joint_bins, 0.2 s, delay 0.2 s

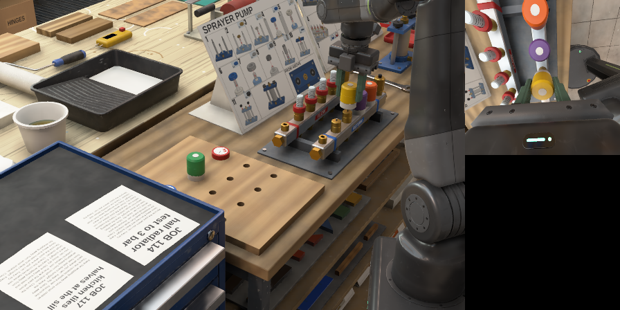R joints 55 25 86 0 70 -123, 266 -410 143, 0 0 -100, -92 38 0, 41. Torso joints 408. Base. Camera 230 1045 846, 19 -83 -53, -97 -22 0

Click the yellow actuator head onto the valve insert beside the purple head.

128 129 128 128 128 128 74 128 128 128 128
